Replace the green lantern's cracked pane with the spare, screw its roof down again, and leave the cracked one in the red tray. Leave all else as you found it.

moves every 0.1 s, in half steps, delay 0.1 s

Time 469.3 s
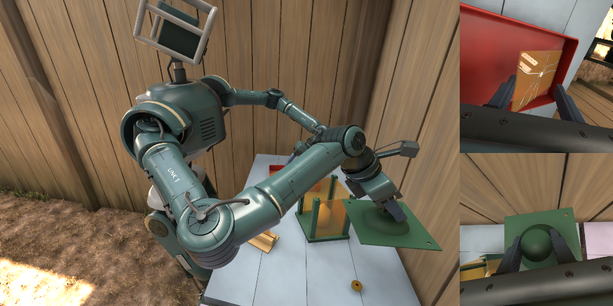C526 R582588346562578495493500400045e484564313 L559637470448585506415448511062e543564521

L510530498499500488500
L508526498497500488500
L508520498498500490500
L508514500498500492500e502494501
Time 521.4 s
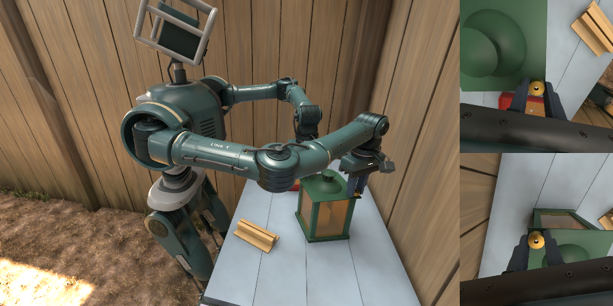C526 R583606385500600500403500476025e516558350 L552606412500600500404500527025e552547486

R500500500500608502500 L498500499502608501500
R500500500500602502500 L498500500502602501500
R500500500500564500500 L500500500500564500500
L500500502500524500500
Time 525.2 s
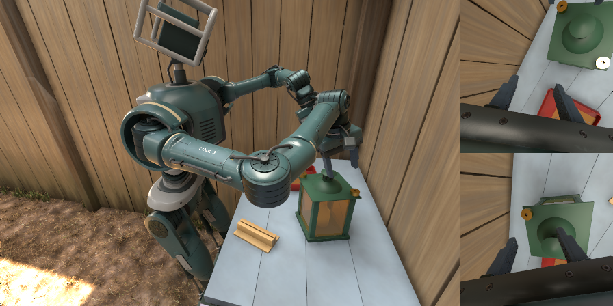C526 R573589391529596502407529478066e508555334 L577578430547585475412547492060e545538518

R480494511479442480500 L517500512483480498500
R480494511477442481500 L508500506492492500500
R478494511475442481500 L502500501
R478494513473444480500
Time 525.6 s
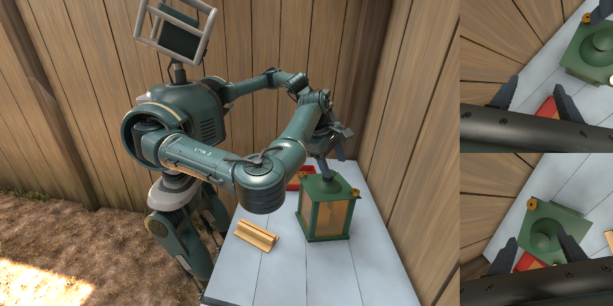C526 R569587393542591502431533436066e505554330 L581578433553580472416546471060e543541522

R478494511471444480500
R478496511469446481500
R478494511469448481500
R478494511467450481500
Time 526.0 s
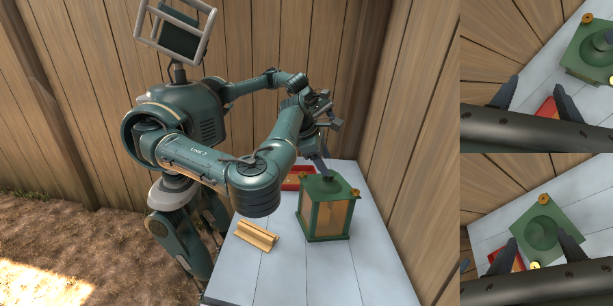C526 R564586396554584503468523408066e502552326 L581578433553580472416546471060e543541522

R480494511469456483500
R486496510474466486500
R491498504484478492500
R496500501493490497500
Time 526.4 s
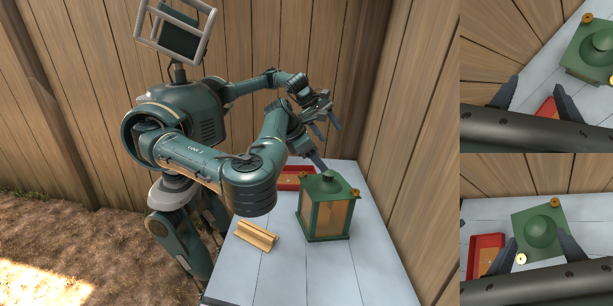C526 R560585398563577504502503400066e500550324 L581578433553580472416546471060e543541522

hold
hold
R515516503500500500496
R529532501
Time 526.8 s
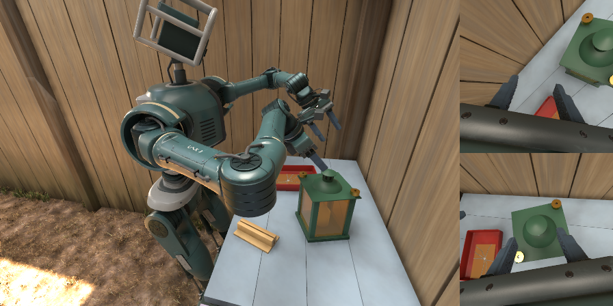C526 R559585398564577504506500400066e500549324 L581578433553580472416546471060e543541522

R535540500
R533538500
R529534501
R525530502
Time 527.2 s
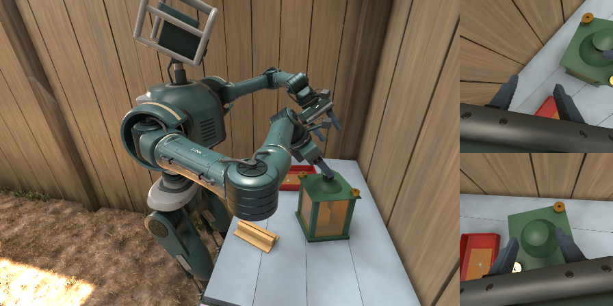C526 R566592398564577504506500400062e502554326 L581578433553580472416546471060e543541522

R523528501
R521524501
R513514501
hold
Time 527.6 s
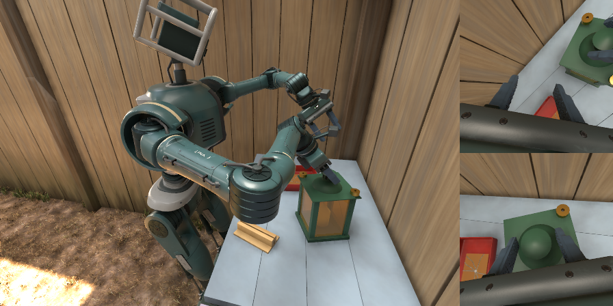C526 R571598398564577504506500400062e503557328 L581578433553580472416546471060e543541522

hold
R498500500502502500460
R500500500500502500460
R500500500500500500460
